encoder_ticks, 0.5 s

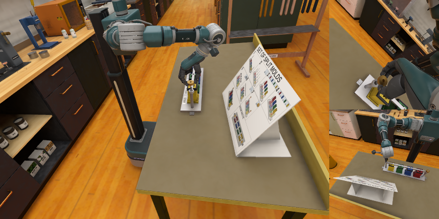R joints 113 50 -121 84 116 -115 -164, 468 -325 1017, 0 1 -100, -97 -24 0, 24, tips 15 27 124, 23 66 124, 6 67 125, -10 42 56, -22 41 51. Torso joints 690. Base. Camera 592 -1074 1481, -27 73 -62, 96 23 -14
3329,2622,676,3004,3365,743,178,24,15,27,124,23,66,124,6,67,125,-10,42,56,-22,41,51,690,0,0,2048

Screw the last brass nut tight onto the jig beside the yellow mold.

3322,2622,672,3008,3350,753,174,9,15,39,121,23,61,123,6,60,122,-10,42,57,-21,41,51,691,0,0,2048
